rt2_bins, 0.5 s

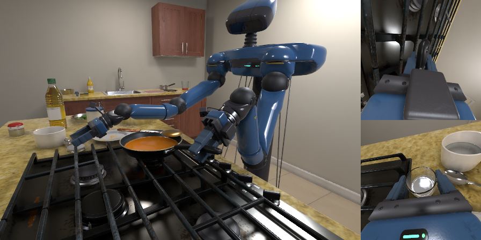R 920 -39 46, 91 6 -42, 6 -100 0, 73. L 626 414 104, 80 13 -58, 58 5 81, 27. Camera 897 821 320, -46 -86 -25, -88 47 0

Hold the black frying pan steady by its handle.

0 128 128 126 128 128 128 69 128 128 128 128 128 128 195
